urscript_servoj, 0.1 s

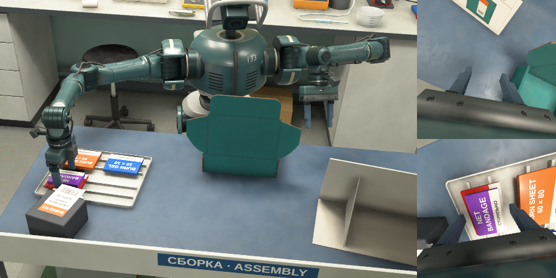R joints 104 70 -98 63 -88 97 -80, 461 -575 41, -1 0 -100, -95 31 1, 91. L joints 125 57 -98 123 -89 86 -115, 438 213 159, 48 0 -88, -1 -100 0, 58. Torso joints 264. Base. Camera 1681 -361 1013, -81 14 -57, 15 99 3
servoj([1.8093, 1.2280, -1.7116, 1.0956, -1.5428, 1.6913, -1.3885]) # right
rq_move(44) # right
servoj([2.1778, 0.9930, -1.7095, 2.1438, -1.5452, 1.4950, -2.0031]) # left
rq_move(120) # left
set_torso([0.264])
set_base([0.000, 0.000, 0.0000])

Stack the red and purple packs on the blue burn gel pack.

servoj([1.8073, 1.2291, -1.7116, 1.0970, -1.5424, 1.6889, -1.3878]) # right
set_base([0.000, 0.000, -0.0001])
